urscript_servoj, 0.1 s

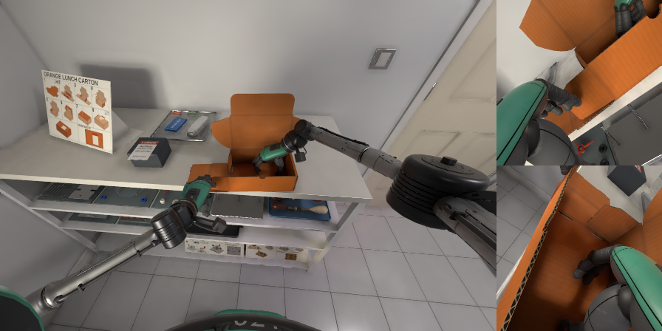R joints 72 17 -86 45 113 -58 -70, 577 -44 917, 1 1 -100, 10 99 1, 54, tips 15 13 124, 24 82 125, 6 82 125, -10 41 61, -22 40 55. L joints 1 48 -38 127 -15 -54 64, 431 153 932, 40 -4 -92, -91 6 -40, 86, tips 15 3 125, 21 -97 127, 4 -99 125, -12 -100 122, -28 -100 105. Torso joints 366. Base. Head 3 43. Camera 91 5 1427, 71 4 -70, 6 -100 0
servoj([1.2567, 0.2939, -1.4925, 0.7829, 1.9791, -1.0080, -1.2214]) # right
rq_move(112) # right
set_thumb([0.015, 0.013, 0.124]) # right
set_index([0.024, 0.082, 0.125]) # right
set_middle([0.006, 0.082, 0.125]) # right
set_ring([-0.010, 0.041, 0.061]) # right
set_little([-0.022, 0.040, 0.055]) # right
servoj([0.0245, 0.8421, -0.6659, 2.2174, -0.2657, -0.9487, 1.1175]) # left
rq_move(26) # left
set_thumb([0.015, 0.003, 0.125]) # left
set_index([0.021, -0.097, 0.127]) # left
set_middle([0.004, -0.099, 0.125]) # left
set_ring([-0.012, -0.100, 0.122]) # left
set_little([-0.028, -0.100, 0.105]) # left
set_torso([0.366])
set_base([0.000, 0.000, 0.0000])
set_head([0.0580, 0.7522])

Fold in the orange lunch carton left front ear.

servoj([1.2423, 0.2830, -1.4895, 0.7547, 1.9833, -1.0076, -1.2467]) # right
rq_move(102) # right
set_thumb([0.015, 0.010, 0.125]) # right
set_index([0.024, 0.083, 0.125]) # right
set_middle([0.006, 0.083, 0.125]) # right
set_ring([-0.010, 0.040, 0.063]) # right
set_little([-0.021, 0.039, 0.057]) # right
servoj([0.1432, 0.7863, -0.6857, 2.1407, -0.1367, -0.9789, 1.0297]) # left
rq_move(60) # left
set_thumb([0.015, -0.009, 0.126]) # left
set_index([0.021, -0.096, 0.127]) # left
set_middle([0.004, -0.096, 0.125]) # left
set_base([0.000, 0.000, -0.0002])
